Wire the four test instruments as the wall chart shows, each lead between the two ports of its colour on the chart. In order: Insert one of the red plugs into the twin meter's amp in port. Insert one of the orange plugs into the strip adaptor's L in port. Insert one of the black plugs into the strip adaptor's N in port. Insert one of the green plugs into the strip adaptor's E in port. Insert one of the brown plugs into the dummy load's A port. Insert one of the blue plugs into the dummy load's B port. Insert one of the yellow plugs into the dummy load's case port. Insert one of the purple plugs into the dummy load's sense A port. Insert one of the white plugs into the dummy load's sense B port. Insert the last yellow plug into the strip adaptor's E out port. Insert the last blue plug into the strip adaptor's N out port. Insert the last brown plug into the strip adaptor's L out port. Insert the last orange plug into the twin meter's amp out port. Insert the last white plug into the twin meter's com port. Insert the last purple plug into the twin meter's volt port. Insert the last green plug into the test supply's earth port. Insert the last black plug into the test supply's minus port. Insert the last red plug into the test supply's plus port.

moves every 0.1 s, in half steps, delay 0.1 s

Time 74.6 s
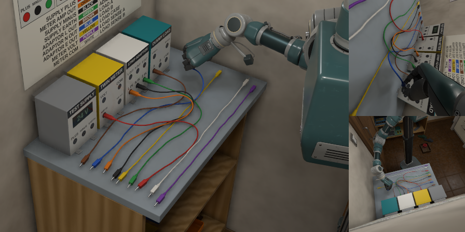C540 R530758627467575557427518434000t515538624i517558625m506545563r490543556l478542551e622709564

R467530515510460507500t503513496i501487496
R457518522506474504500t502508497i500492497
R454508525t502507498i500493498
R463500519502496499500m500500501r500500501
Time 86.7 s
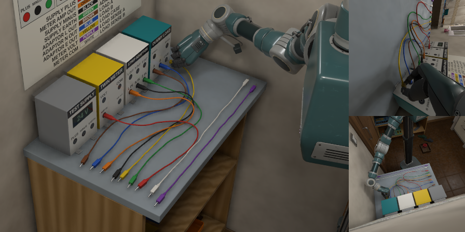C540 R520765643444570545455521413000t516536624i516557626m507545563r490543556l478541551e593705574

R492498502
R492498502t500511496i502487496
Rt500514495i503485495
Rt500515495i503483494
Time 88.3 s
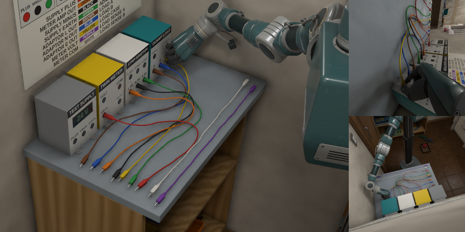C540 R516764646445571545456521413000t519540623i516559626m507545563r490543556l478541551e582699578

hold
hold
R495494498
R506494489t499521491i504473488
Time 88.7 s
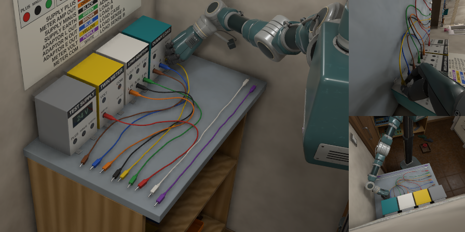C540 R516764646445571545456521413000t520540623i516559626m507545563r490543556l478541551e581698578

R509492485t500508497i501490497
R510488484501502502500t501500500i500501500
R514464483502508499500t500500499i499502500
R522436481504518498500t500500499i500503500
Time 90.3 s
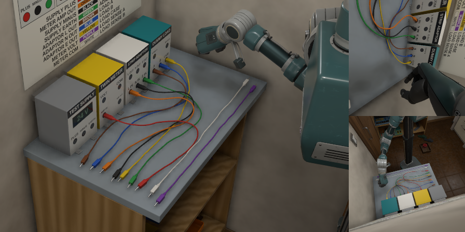C540 R551747631529568568405527514008t515530624i515564625m506543572r490541566l479539559e619724545

R604524454508554523500m500501502
R613534450512544530500
R601548456513532527500e563500392
R577564467513522523500e571480430
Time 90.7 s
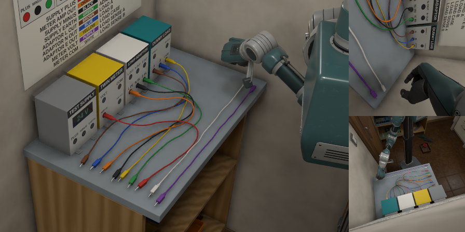C540 R570752623537570561410509543008t515530624i515564625m506543574r490540566l479539559e624729525

R545566479510512513500e556478463
R523558487505504506500e531486486
R506536495e516490501
R503518497e512492508
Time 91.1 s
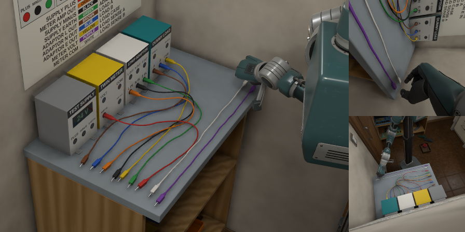C540 R579765619535570563413498550008t515530624i515564625m506544574r490540566l479539559e636725515

Re507494510
hold
hold
R499500498
R499502498
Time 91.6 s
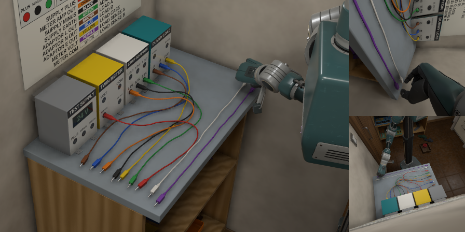C540 R580766619535570563413499550008t515530624i515564625m506544574r490540566l479539559e637724516

R497512499501502502500e502498510
R496524502e505496515
R496530502e499500512
R500528500
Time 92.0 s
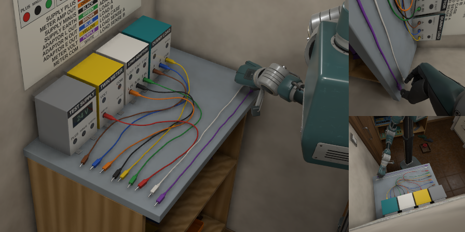C540 R579769620535570562414498551008t515530624i515564625m506544574r490540566l479539559e637724517

R503518507
R509508514
R509504514
hold
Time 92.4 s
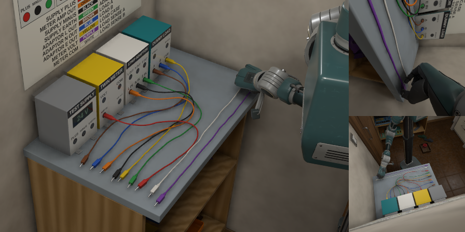C540 R581773622535570562414498551008t515530624i515564625m506544574r490540566l479539559e637724519

R502502499
Rt500502500i500498500
Rt500504500i500495500
R499500498t500504500
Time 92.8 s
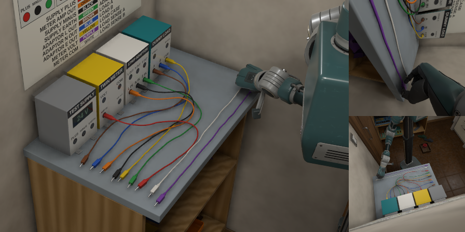C540 R581773622535570562414498551007t515531624i515562626m506544574r490540566l479539559e637724519

Rt501504500i501494500
Rt501504500i501495500
Rt501504500i501494500
Rt501504499i501494498
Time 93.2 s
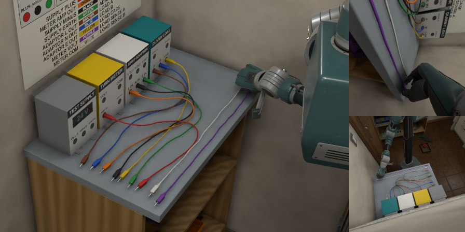C540 R581773622535570562414498551001t515534625i516558626m506544574r490540566l479539559e637724519

Rt501510496i502489495m500500497r500500497l500501498
Rt501514495i502486494l501500497
Rt501508497i501492497m500500497r500500497l501500497
Rt501506498i501494498m500500497r500500497l501500498
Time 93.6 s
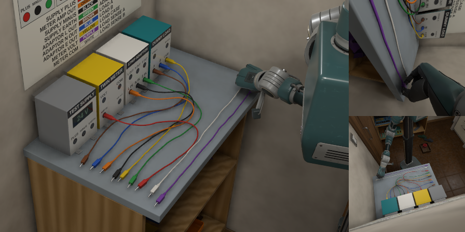C540 R581773622535570562414498551000t515535624i516556625m506544572r490540564l479539557e637724519

Rm500500497r500500497l500500498
Rm500500497r500500497l500500498
Rm500500497r500501497l500501498
hold
Rm500500497l500501499
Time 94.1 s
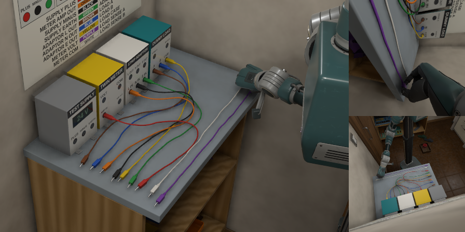C540 R581773622535570562414498551000t515535624i516557625m507544567r490540559l479540554e637724519

R497500499
Rr500501499l500501499
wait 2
R499466498497500499500t501509498i501492498m500501499r500501499
R498426496491498495500t501508498i501493498
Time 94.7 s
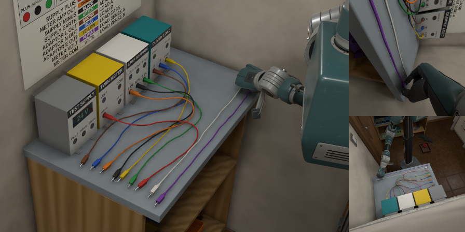C540 R581773622535570562414498551000t515535624i516556625m507544565r490541558l478541552e637724519

R497392495479494488500
R493378490466488478500t501507498
R481372487458484471500t501509497i501491496r500501499l500500499
R464378484458480466500t502510497i502489496m500500499
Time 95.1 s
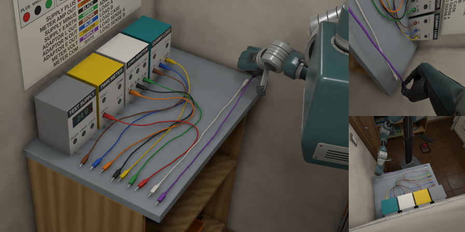C540 R581754621539575554412512547001t515535624i516557626m507545564r490542557l478541552e647713533

R429400484464470466500t502512496i502488495
R400424484472462469500t501513495i502487495
R389454487483454477500t502515495i503485495r499500499
R395476491493446485500
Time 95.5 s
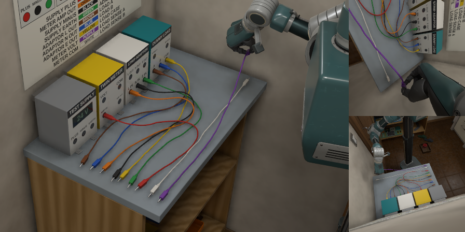C540 R565733618547576545412544518000t515536624i516556625m507545563r490543556l478541551e637696567

R408494492500442496500
R420500493504440505500i502485493
R430506492506442513500
R436510494506442517500
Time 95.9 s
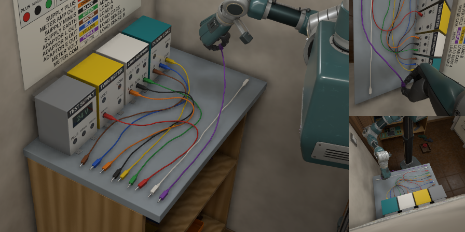C540 R548732617531575559413547486000t515536624i518556626m507545563r489543556l478541551e631691574

R441516496504442518500
R445524499503442521500
R450534501502442523500
R454546501500444524500
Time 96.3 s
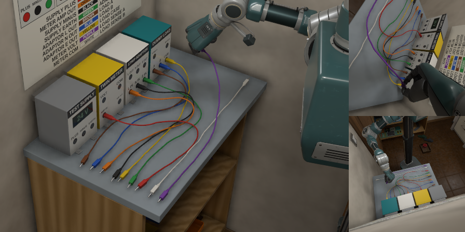C540 R534735617496575566421538452000t515536624i518556625m507545563r489543556l478541551e631690575

R461558502498444525500
R464564508496448524500
R458556519496458520500
R449540528496472515500
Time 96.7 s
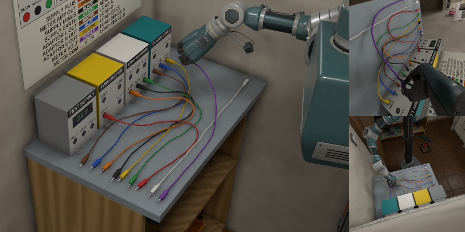C540 R523748618457572554442524422000t515536624i518556625m507545563r489543556l478541551e625694575

R446518527498484510500t504514495i501486495
R455506521t504512496i500488496
R473498513t503510497i500489496
R492498506t502505499i500494498
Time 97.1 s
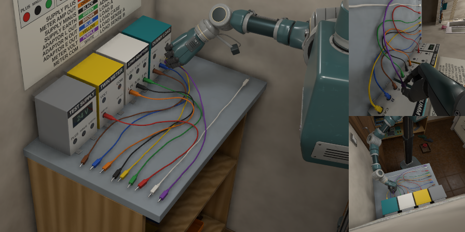C540 R512752624448570549449520416000t516536624i517557626m507545563r489543556l478541551e613698577

R500496500
Rm500500501r500500501
R501498497t500507498l501500501
hold
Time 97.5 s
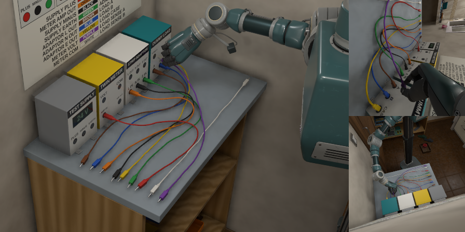C540 R512752624448570549449520416001t517535624i516557626m507545563r490543556l478541551e613698577

hold
hold
R503496497
R505496496
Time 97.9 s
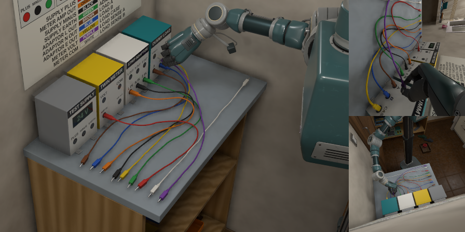C540 R512752624448570549449520416001t516535624i516557626m507545564r490543557l478541552e613698577

hold
hold
hold
R499498498499498498500t500508497i501492497
R497496499499492498500r500500499l500500499
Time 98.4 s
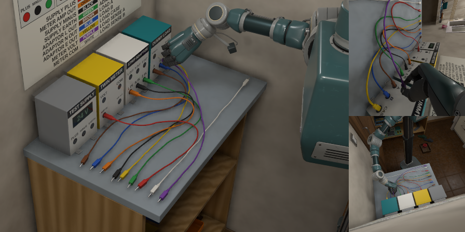C540 R512752624448570548450520416001t516535624i516557626m507545564r490543557l478541552e613698577

R494496501499490498500i501491497m500500499
R492496502t500508498
R490496502500498500500
R492498502
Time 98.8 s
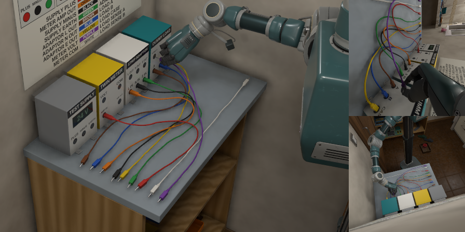C540 R510751625446571546454520414001t516535624i516557625m507545563r490543556l478541551e610697578

R492498502
R493498503
R491496504
R494498501t500509497i501490497
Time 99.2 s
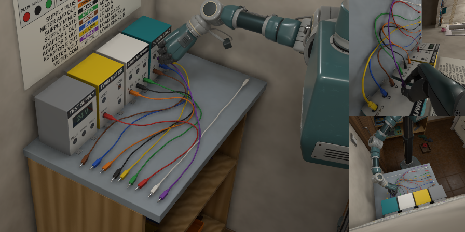C540 R509751626446571546454520414000t516535624i516557625m507545563r490543556l478541551e608697578

Rt500511496i502488496
Rt500513496i503486495
Rt500515495i503484494
Rt500517494i503482493
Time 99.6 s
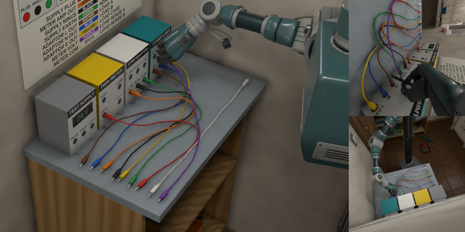C540 R508751626446571546454520414000t516536624i517557626m507545563r490543556l478541551e607698578

Rt500520492i503479490
R495496503t502528487i505470484
R488496508t502529486
R482494513t502530486i506470484
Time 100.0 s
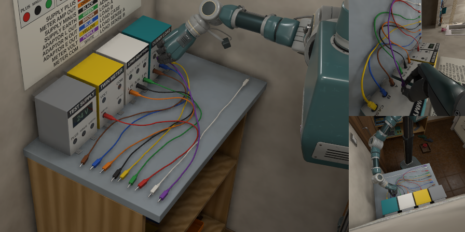C540 R507751627446571545454520414000t516537624i516556625m507545563r490543556l478541551e605698579

R482494513
R480492514501500502500
R477494517t501529486
R474494516
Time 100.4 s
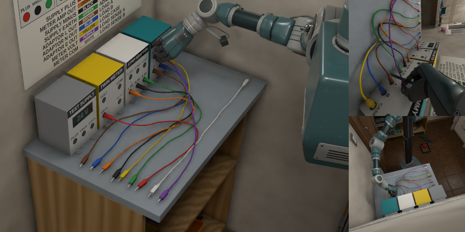C540 R506751628446572544455520413000t517537623i517556625m507545563r490543556l478541551e601698579

R478494515
Rt501528486
R482494513
hold
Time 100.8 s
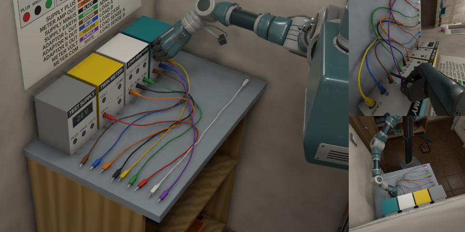C540 R505751629446572544455520413000t520538623i517557626m507545563r490543556l478541551e600697579

hold
R495494503
R506494495t499521491i504475488
R507494492t499507498i501491497
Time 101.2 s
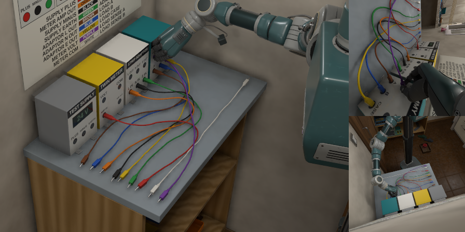C540 R505751629446571545455520413000t520538623i517557626m507545563r490543556l478541551e601697579

R509488491501502502500t501500500i500501500
R519460489501508502500t501500500
R534434487499518503500t500499499i500502500
R566450494497536503500t499496500i500504500m500500502r500499501l500499501e583486489
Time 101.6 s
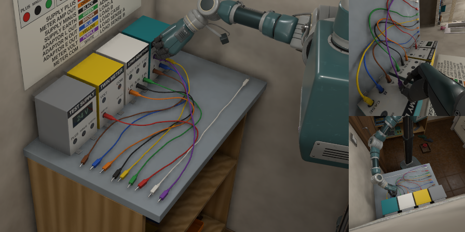C540 R508744627448571548449520416000t521537623i516559626m507545563r490543556l478541551e610694580

R592488504494552505500t497495501i499505500m500501504r500499504l501498503e595506467
R601512509494560505500t496496501m500498507l501498505e596516451
R596516507496562506500t496497501m500499504r500499507
R587516502497564508500m500498505
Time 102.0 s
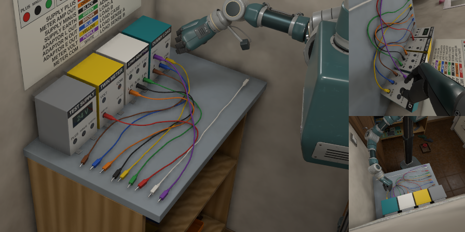C540 R529743629468571562420514442007t517532624i516564626m507544569r490541561l479539556e630696571

R583516499498564510500r500499504l500500502
R582514497498564510500t499499500m500499503r500500502e534566412
R583516499499564507500m499500502l500500502e512582397
R581516500501564506500r500500501e492586391
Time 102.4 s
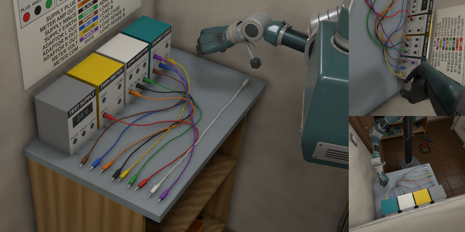C540 R545746630490571570403508478007t516531624i516564626m507542572r490540565l478539558e638704559

R582520497502564508500m500501501l501500502
R585528498502564508500m500501501
R586536500503562507500
R574550499503556505500
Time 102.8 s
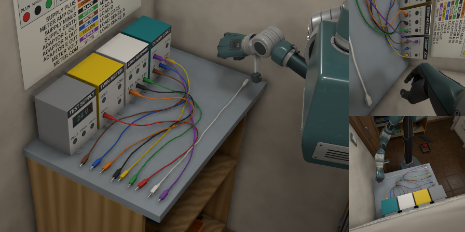C540 R566751630520570568404501528008t515530624i516564626m506543574r490540566l479539560e632723531

R560564497502548504500
R538566496503530501500
R518558496502514499500
R508538498
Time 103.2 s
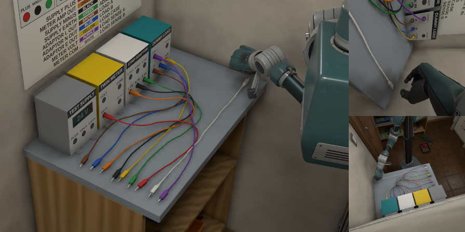C540 R576764630534570563413498549008t515530624i516564626m506543574r490540566l479539560e623730519

R502518499
R499504498500500500500
hold
hold
hold
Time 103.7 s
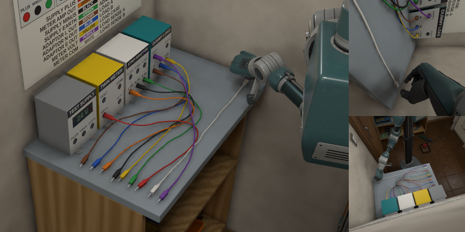C540 R576766630535570563413498550008t515530624i516564626m506543574r490540566l479539560e622730518

hold
hold
R499500498
R497500499
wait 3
R500512500
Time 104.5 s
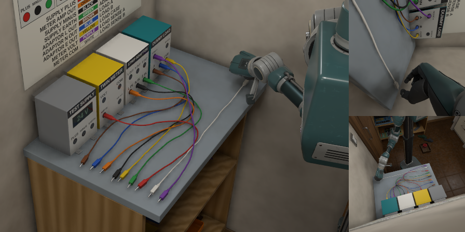C540 R576766630535570563413499550008t515530624i516564626m506543574r490540566l479539560e622730518

R498524501500498500500
R497530499
R499524498
R499518498
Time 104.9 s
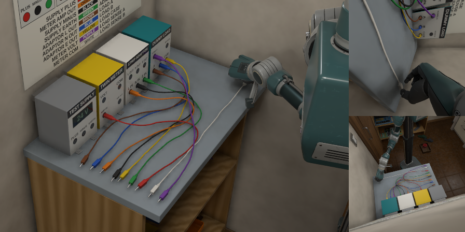C540 R575771630534570563413499549008t515530624i516564626m506543574r490540566l479539560e621731519

R499510498
hold
hold
Rt500502500i500496500
Rt500504500i500494500
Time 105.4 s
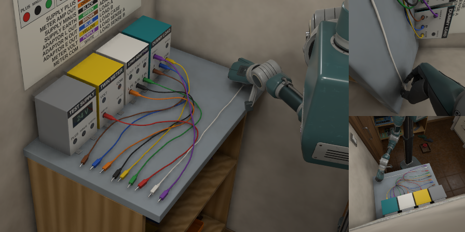C540 R575773630534570563413499549008t515530624i516564626m506543574r490540566l479539560e621731518

Rt500504500i500494500
Rt500504500i501493500
Rt500504500i501493500
Rt500501500i501496499
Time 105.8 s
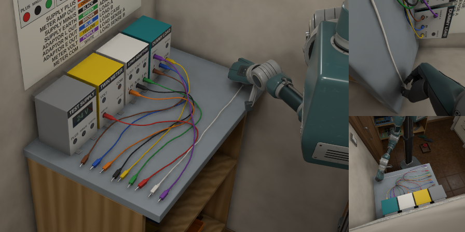C540 R575773630534570563413499549002t515534625i516557627m506544574r490540566l479539560e621731518

Rt501507498i502492497m500500499r500500499l500500499
Rt501510497i501491496m500500497r500500497l500500497
Rt501508497i501493497l501500497
Rt501509497i501491497m500500497r500500497
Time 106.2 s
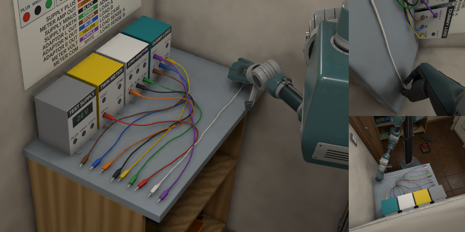C540 R575773630534570563413498549000t515534624i516556626m506544573r490540565l479539558e621731518

Rt501508498m500500497r500500497l501501498
Rm500500497l500500498
Rm500500497r500500497l500500498
R499494498m500500497l500501498
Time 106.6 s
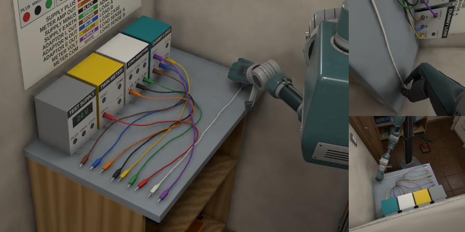C540 R575773630534570563413499549000t515534624i516556626m506544568r490540561l479539555e621731518

R499464498498498501500e508496507
R501426497493496499500m500501498r500501498l500501499e524488524
R501392497479490492500t501510497m500501498l500501499
R496378495465484485500l500501499
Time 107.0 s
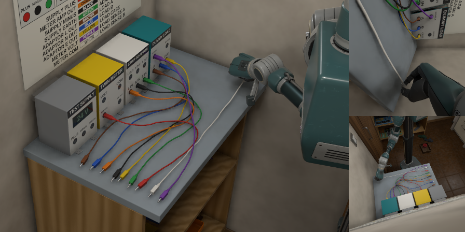C540 R575763630533572561412501547001t515534624i516556626m506545566r490541559l479541553e626728524

R473378495460472481500t502511497i502489497m500500498r500501499l500501499
R450392497462462480500t501512496i502487495r500501498
R429424499473454479500t502514496i503485495l500500499
R418456503484446483500t502515495i503484494m500500499r499501499e474454596
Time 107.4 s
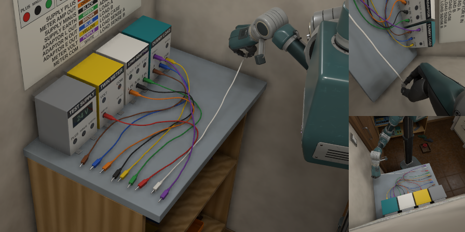C540 R569741629532581548406523524000t515535624i516555626m506545564r490542557l478542552e630716550

R420482504496442491500t502517494i503483493
R429492504503442497500r500501499
R442500503505440502500
R447504505507440506500
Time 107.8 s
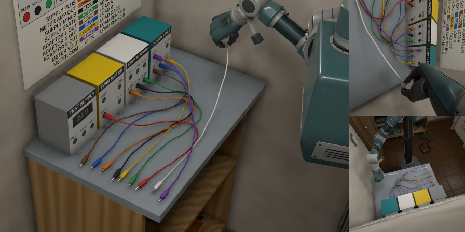C540 R554737630520581555405530489000t515535624i518555626m506545563r490543556l478541551e627711559

R452510505509442509500
R452512506509442511500
R456522505509442514500
R461530507508442516500e474502514
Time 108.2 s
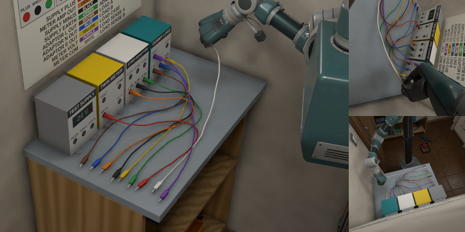C540 R541740632487577562419527449000t515535624i518555626m506545563r490543556l478541551e625707565

R466542507506442517500e462506513
R467546511505444515500
R462540518504456514500t503511497i501488496
R453528526502468510500t503507498i500492497
